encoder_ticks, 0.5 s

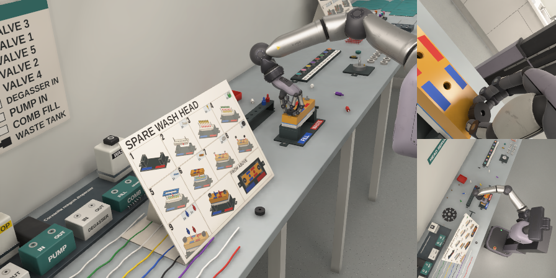R joints 111 30 48 70 134 103 25, 476 -192 98, 0 0 -100, -100 -3 0, 17, tips 11 24 104, 20 53 105, 5 55 105, -8 36 47. Torso joints 771. Base. Camera -52 1092 711, 49 -74 -45, -85 -53 -5
3308,2394,2599,2843,3578,3218,2330,17,11,24,104,20,53,105,5,55,105,-8,36,47,771,0,0,2048

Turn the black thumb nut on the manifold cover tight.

3365,2610,2579,2975,3749,2903,2926,2,14,38,99,19,45,103,5,47,102,-8,35,48,770,0,0,2048
